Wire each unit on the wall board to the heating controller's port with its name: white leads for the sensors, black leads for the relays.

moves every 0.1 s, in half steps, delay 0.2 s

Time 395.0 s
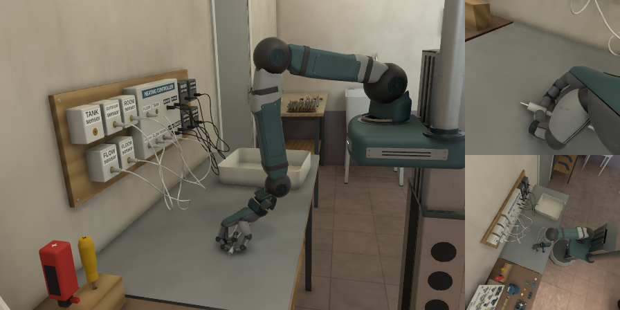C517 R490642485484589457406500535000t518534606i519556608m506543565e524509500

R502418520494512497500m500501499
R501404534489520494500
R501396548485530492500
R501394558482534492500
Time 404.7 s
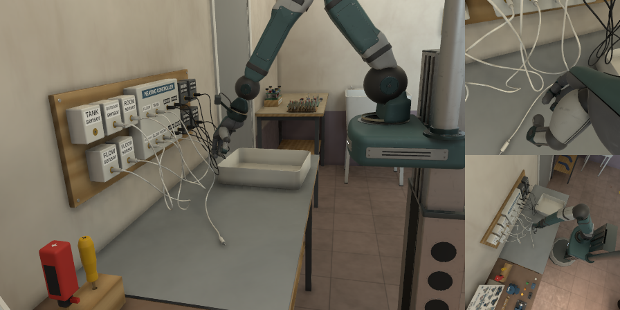C517 R482585527480583448457540581012t517528607i517566608m506544574e560460523

R503544470518458505500
R506550468521452505500
R506552465522450507500
R505552463522450507500
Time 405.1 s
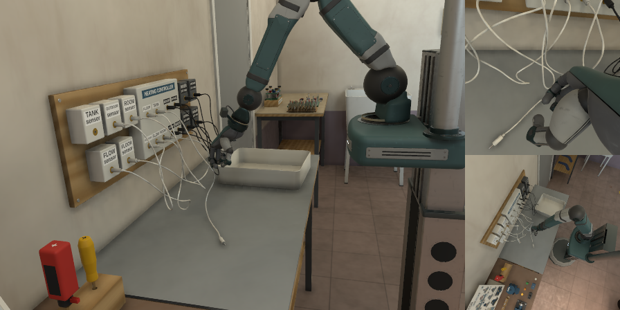C517 R483594522491589455436530571012t517528607i517566608m506544574e555463522

R506552462524450508500
R506552462525450507500
R509552462525450507500
R507552464524452508500
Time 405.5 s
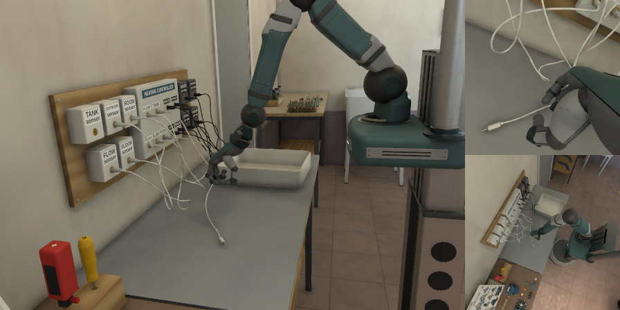C517 R485605515501595470412515545012t517528607i517566608m506544574e547470519

R507550464524452508500
R507546466524458508500
R506538471520464507500
R504528478514474506500
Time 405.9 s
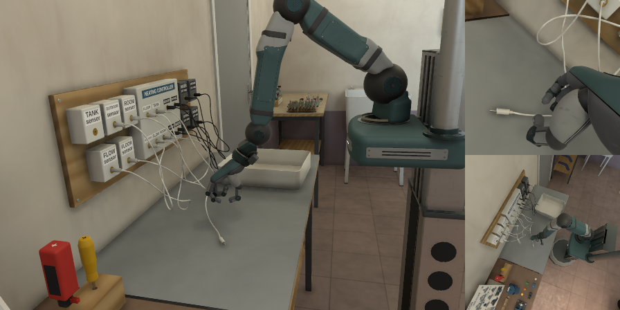C517 R487618508503600492400503509012t517528607i517566608m506544574e537480513

R504518483510482505500
R503510492
hold
R501500499500500500500
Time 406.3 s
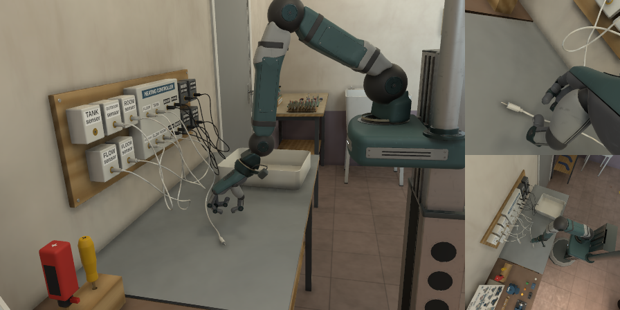C517 R488622505500600500400500495012t517528607i517566608m506544574e535483511

hold
R499502499
R492520494503496500500
R484542488506490500500
R480560483506488500500
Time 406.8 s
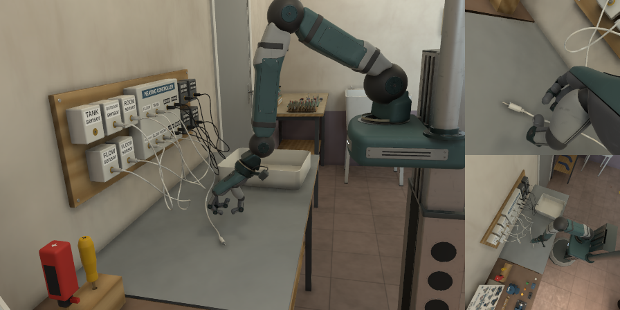C517 R487623504500600500400500494012t517528607i517566608m506544574e534484511

R478566482506488500500
R482558486504490502500
R489544491
R496534496501498501500
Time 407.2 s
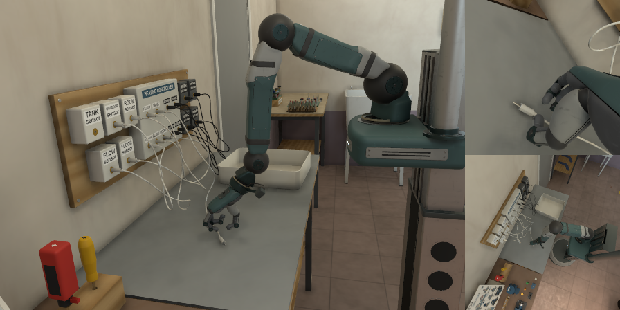C517 R483637501500600505401500485012t517528607i517566608m506544574e527498508

R500526500t501505500i501495500
R503514500
R500504500500500500500i500495500
Ri500495500
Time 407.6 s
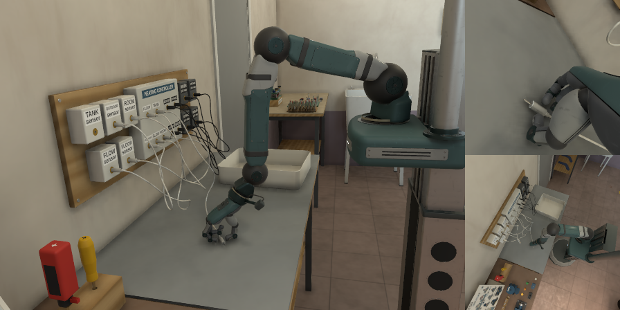C517 R482643500499600505401500484009t517530607i518564608m506544574e525503507

Rt500501500i501495500
Rt500502500i501495500
Rt500503500i501495500
Rt500500499i500499499
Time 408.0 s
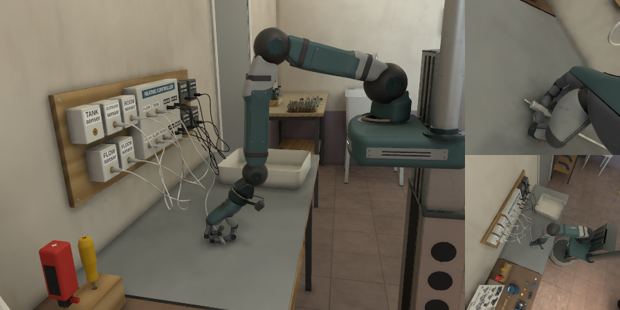C517 R482643500499600505401500484003t518533607i519558608m506544574e525503507

Rt500503497i500497497m500500498
Rt501505496i501495496m500500497
Rt501506497i501494497
R500498500493508501500t500506498i501493497m500500497
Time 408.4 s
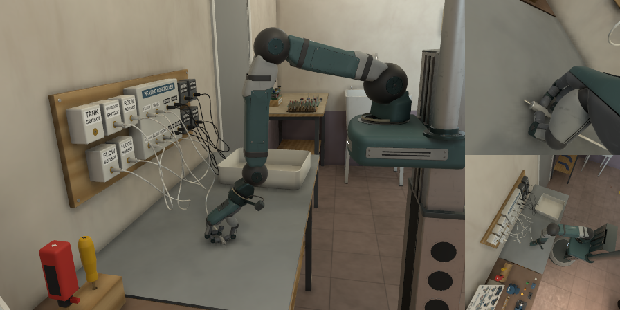C517 R482643500499600505401500484001t518534605i519556607m507544572e525503507

R500500500486520502500m500500497
R500500503480528505500t500506498m500500497
R501500504474534507500m500500497
R503500503469538507500
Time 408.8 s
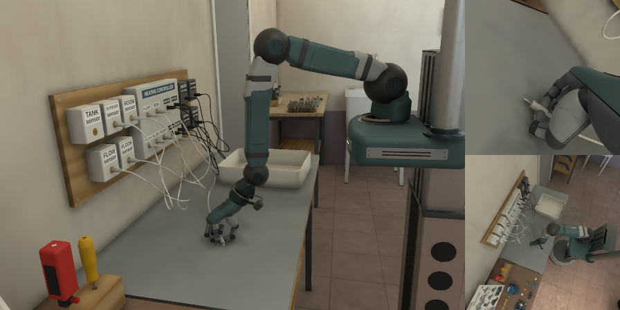C517 R482643500498600498400498493001t518534606i519556608m507544569e524503508

R503502503466542507500m500500497
R501502504466540507500
R504502504466538507500m500500497
R504502504469534507500
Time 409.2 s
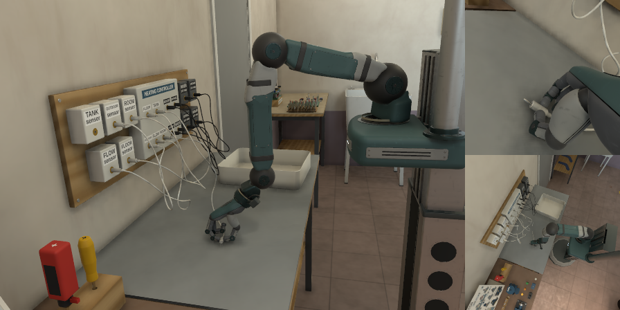C517 R482643500489597477403495523001t518534606i519556608m507544566e523506509

R503502503473528506500
R501504501480520505500m500501499
R501504501486514502500t500505498i501495497
R501504501493508501500t500502499i500498499
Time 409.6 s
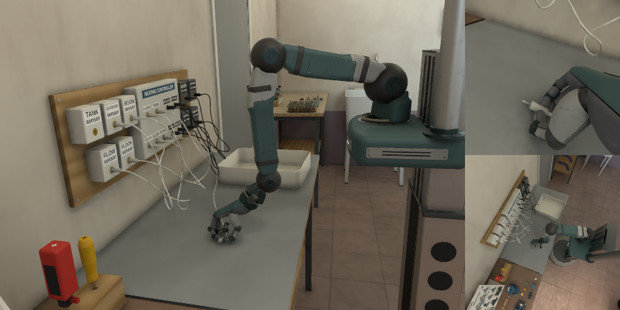C517 R482643500477588459412499548001t518534606i519556608m507544564e522510510

Rt500499500i500501500m500499501
R501504499500500500500t500496500i500503500
Rt500494500i500505500
Ri499504500
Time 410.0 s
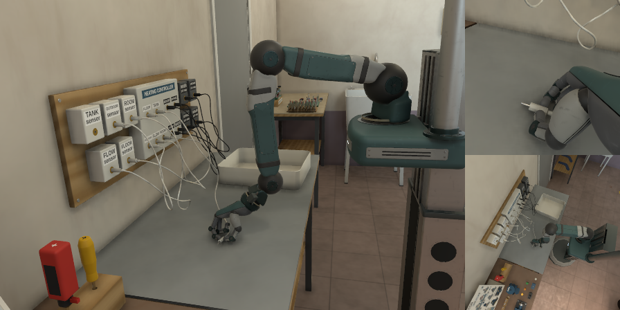C517 R482643500475587457414500551002t518534606i518557608m507544564e522511510

Ri499503500
Ri499502500
Rt499504501i500496501m499500510
hold
